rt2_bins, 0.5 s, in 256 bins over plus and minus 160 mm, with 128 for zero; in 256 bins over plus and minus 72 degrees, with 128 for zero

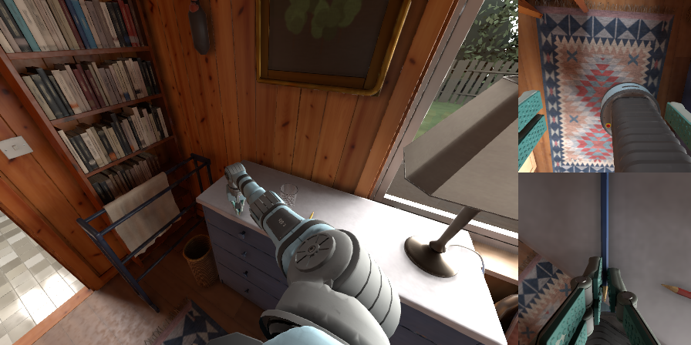R 448 -552 32, 11 -15 -98, -78 -62 1, 6. L 552 212 165, 0 0 -100, 0 -100 0, 120. Camera 65 -76 664, 41 -70 -58, -86 -51 0

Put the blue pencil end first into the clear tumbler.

0 101 88 188 123 155 178 255 128 128 128 128 128 128 0
